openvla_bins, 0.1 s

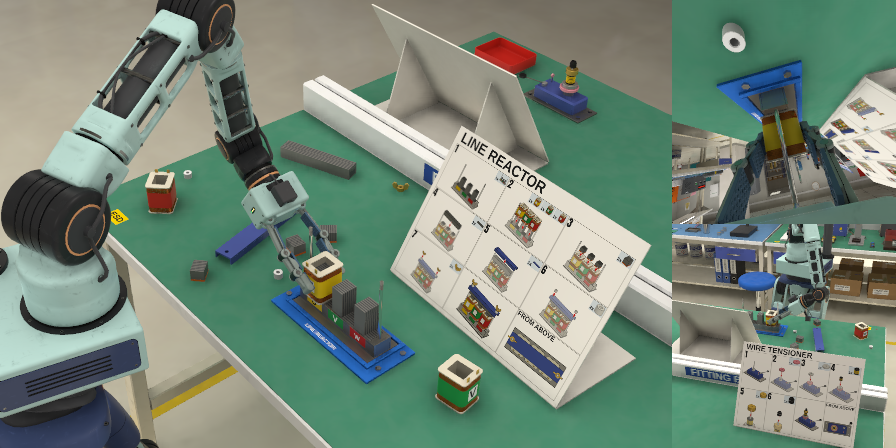R -29 86 1685, 52 84 -16, 77 -38 51, 55. Base. Camera 1165, 0 -80 -61

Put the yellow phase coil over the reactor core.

128 128 128 128 128 128 125 128 128 128
